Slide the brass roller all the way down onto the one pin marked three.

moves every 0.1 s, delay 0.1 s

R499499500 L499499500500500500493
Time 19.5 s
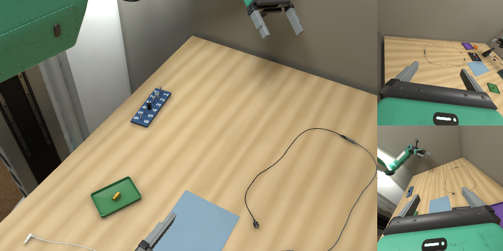C547 R504634315545527585585516450110e396644300 L559637456537545418416478450110e451635525

L495501496
L490503489500500500493
R498499500 L484507479502502497500
L479511470504505493494
L473514462507508490500
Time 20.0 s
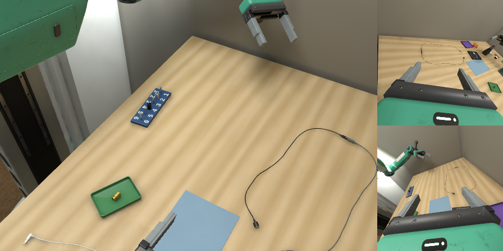C547 R504634315545527585585516450110e396644300 L553641447536545419414483452090e448637523

L468517456509510487493
L466517454511513484500
L465517454512515483494
L465516454512517481500
L465516455513519480493
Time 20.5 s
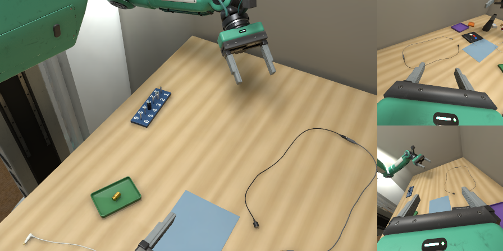C547 R504634315545527585585516450110e396644300 L535651421530553421405519476077e446640520

L465515457514520479500
L465514459514522478494
L465513461513524477500
L466513462513526477493
L467511465513526477500
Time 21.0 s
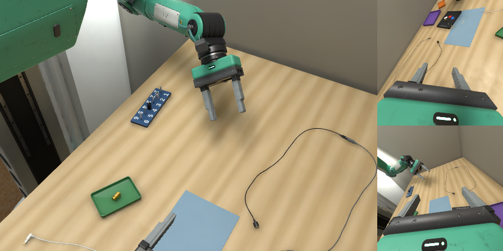C547 R504634315545527585585516450110e396644300 L517659398521562425422558525057e458642517

L467511468513528477493
L467510471512529477500e539505484
L468510473511530477494e539505480
L469509475511531478500e541504478
L470508478510532479493e541503475
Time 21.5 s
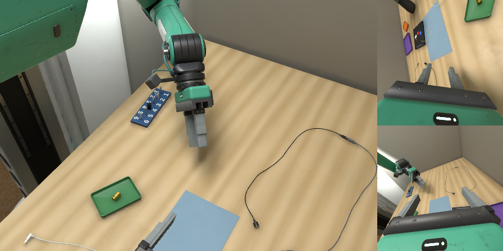C547 R504634315545527585585516450110e396644300 L502665382512571431473570566044e474645511

L470507480509533479500
L470507482508534479494
L471507485507534480500
L472506487507534481496
L472506488506535482500e526501469
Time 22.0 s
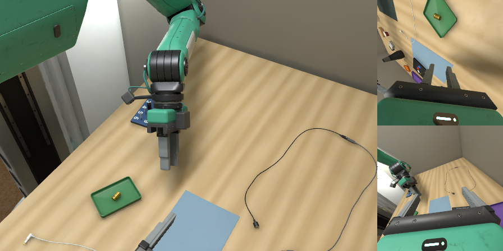C547 R504634315545527585585516450110e396644300 L484669371500580440551551569027e497646494

L472505490505536483500e523501470
L472505492504536484500e523498471
L473505494503536484500e522497471
L473505496502537485500e521496472
L474505497501537486500e519495473
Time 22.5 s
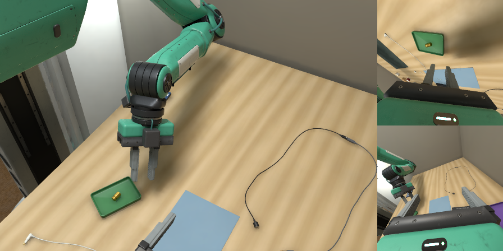C547 R504634315545527585585516450110e396644300 L470673366488586450596523518027e509645478

L476505498500536487500e520492474
L478505500500533489500e529483471
L482506501499528491500e534476470
L487506500499523493500e531475472
L490505500500518495500e524479475
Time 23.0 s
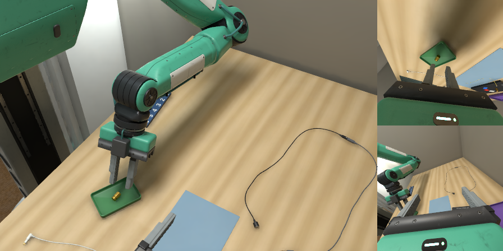C547 R504634315545527585585516450110e396644300 L459676366480589459592503461027e524636463

L491504500500513497500e519482480
L494504500499507499500e513486486
L496503500500503500500e508491490
L497502500e505494492
L497501500500500500500e504494494
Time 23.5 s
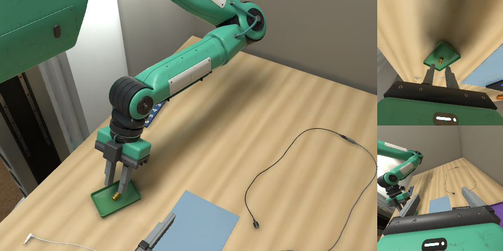C547 R504634315545527585585516450110e396644300 L457679365477590462586500449027e530630456

Le505493494
Le506493494
hold
hold
hold
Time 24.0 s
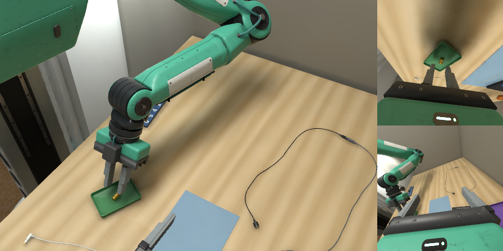C547 R504634315545527585585516450110e396644300 L456679365477590462586500449027e532628454

hold
hold
hold
L498499501
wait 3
L500501500e503496497
L500503499500501500500e505493494
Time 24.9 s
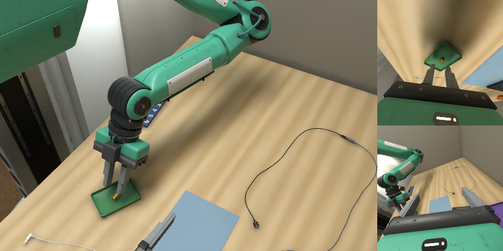C547 R504634315545527585585516450110e396644300 L456679365477590462586500449027e532627453

L499504499500502500500e505492493
L499504499500502500500e505492493
L500504500500502500500e505492493
L500504500500502500500e505493494
L499504500e504493493
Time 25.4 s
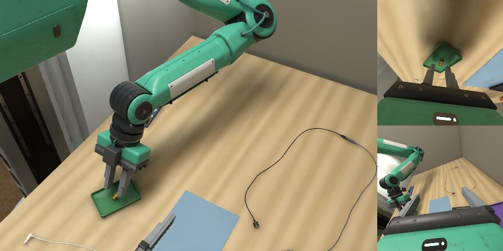C547 R504634315545527585585516450110e396644300 L456681365476590462585500447027e535623450

L499504499500501500500e504493493
L499505500e503495495
L499504500
L499504501
L499504501
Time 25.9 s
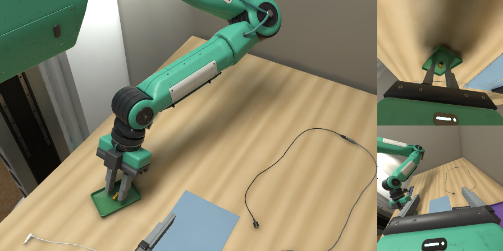C547 R504634315545527585585516450110e396644300 L456684364476590463584500446027e536622448

L499504500
L499504500e502497496
L500504500e504493493
L500503500e504493493
L499499501e499501501
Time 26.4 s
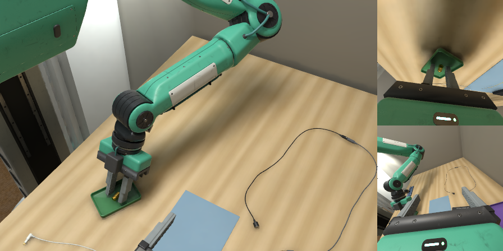C547 R504634315545527585585516450110e396644300 L456686364475589463584500445027e537620446

hold
hold
hold
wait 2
L501499501500500500496
L502499502500501500491
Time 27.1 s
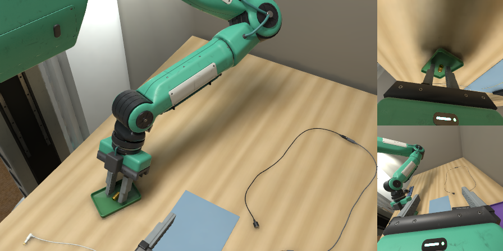C547 R504634315545527585585516450110e396644300 L457686364476590463584500445024e536621448

hold
L500499501
hold
L499499500500500500482
hold
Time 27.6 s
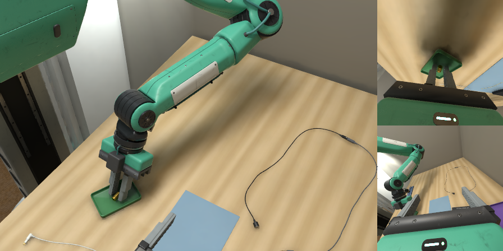C547 R504634315545527585585516450110e396644300 L457686365475590463583500445011e537621448

hold
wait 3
L500493502
L501486503500499500500
L503476506503497502500
L506469512506494506500
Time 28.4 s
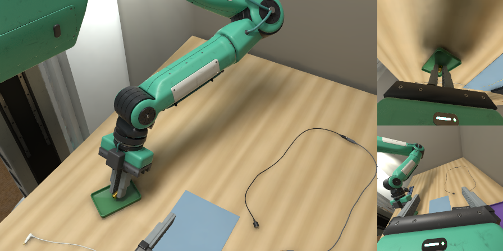C547 R504634315545527585585516450110e396644300 L458682365475590463584501446011e538618449

L511466521513488513500
L514467529520483518500
L515473534524481519500
L514480537527480519500
L513486540529480517500
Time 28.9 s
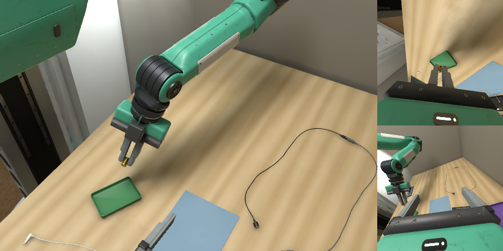C547 R504634315545527585585516450110e396644300 L465666380457589483590538478011e544603464

L512490543531480515500
L510495544532481513500
L509498545532483510500
L507501548534484508500
L506504549535485507500
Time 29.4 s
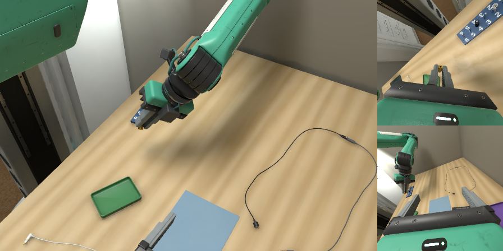C547 R504634315545527585585516450110e396644300 L471662404437576512574555538011e542597480

L504507549535486505500e497493516
L502509550535488503500e497495513
L501511546533491501500
L499512542529493500500
L498513534524495499500
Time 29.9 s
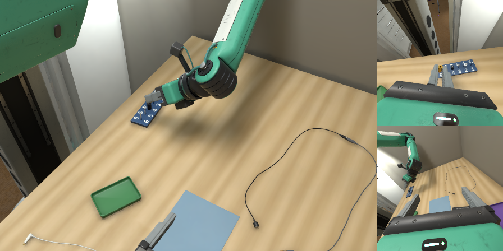C547 R504634315545527585585516450110e396644300 L472667430425554538556521580011e540595488

L498513527519497498500
L498512519512499499500
L499511512505499499500
L499508507
L499504504
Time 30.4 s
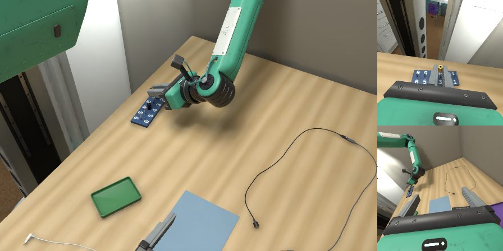C547 R504634315545527585585516450110e396644300 L472673441424545547552500585011e539597489

L499502501
L499501500
hold
hold
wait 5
L499501501
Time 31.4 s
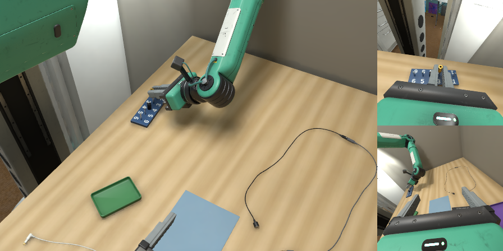C547 R504634315545527585585516450110e396644300 L472675442424545547552500585011e538598489

L499503502500501500500
L499503502
L499503501
L499503500
L499503500
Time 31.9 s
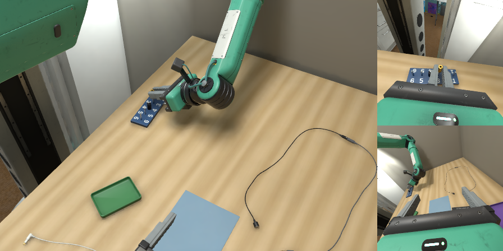C547 R504634315545527585585516450110e396644300 L472677443424545547553500585011e538599489

L499503500
L498503500
L498504500500500500500
L499504500
L499504500
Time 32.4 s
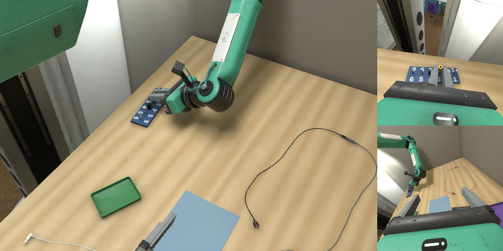C547 R505634315545527585585516450110e396644300 L472679443424545547553500585011e538600488

L499505500
L499505500
L498504500
L498504500
L499504500
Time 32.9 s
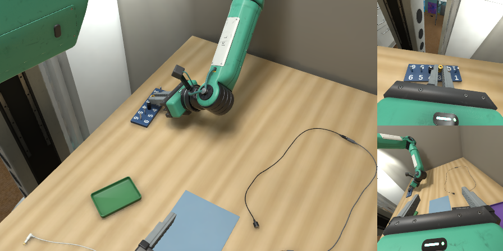C547 R504634315545527585585516450110e396644300 L472682443424545547553500585011e538601487

L499503500
L499503500
L498503500
L498503500
hold
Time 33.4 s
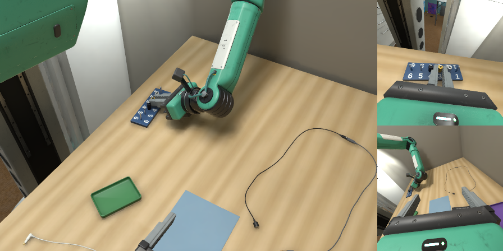C547 R504634315545527585585516450110e396644300 L472683443424544548553500585011e538602486

L499499500
hold
hold
hold
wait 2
L499499500500500500510
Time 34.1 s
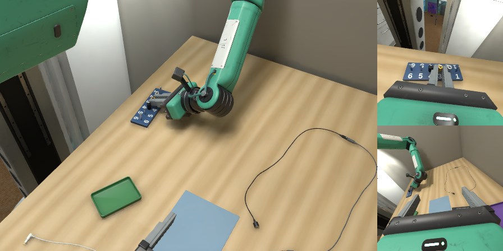C547 R504634315545527585585516450110e396644300 L472683443424545547553500585011e538602487

L499500500500500500503
hold
hold
L498499500
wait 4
L499495500
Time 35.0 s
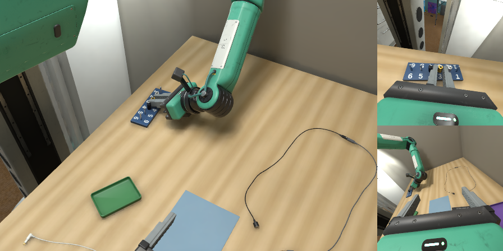C547 R504634315545527585585516450110e396644300 L472683443424545547553500585014e538602487

L499490500
L500484500
L500478499500500499500
L502471496497502496500
L506468491493505491512
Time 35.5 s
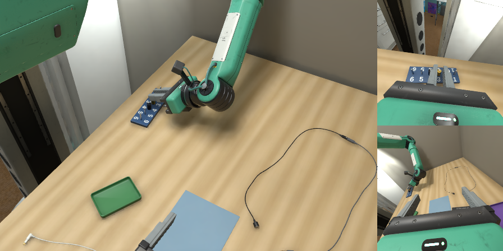C547 R504634315545527585585516450110e396644300 L472675442425546547553500585014e538597490

L512473484490508487500
L517480477488510485523
L518488475491509487500
L516494477494506491512e508497482
L512498483496503495500e506497486
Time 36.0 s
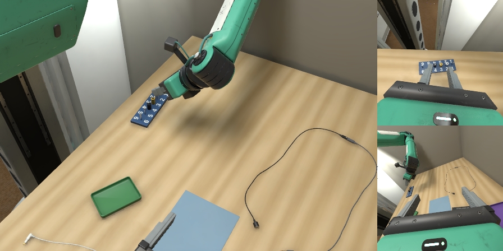C547 R504634315545527585585516450110e396644300 L481664432446570547565500576048e541592486

L507499491
L502499496
hold
hold
hold
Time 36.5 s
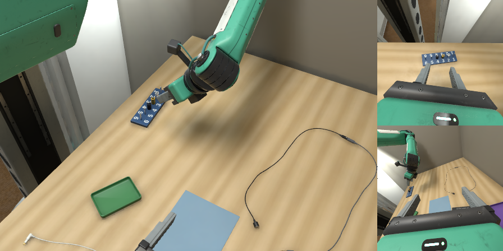C547 R504634315545527585585516450110e396644300 L484664428448572546567500575050e542591484

hold
hold
hold
hold
hold
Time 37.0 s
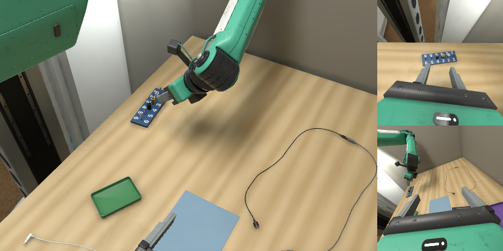C547 R504634315545527585585516450110e396644300 L484664428448572546566500575050e542591484

hold
hold
hold
hold
hold
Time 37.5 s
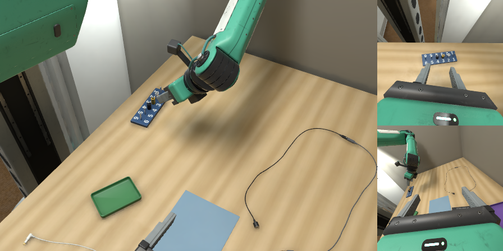C547 R504634315545527585585516450110e396644300 L484664428448572546566500575050e542591484

done
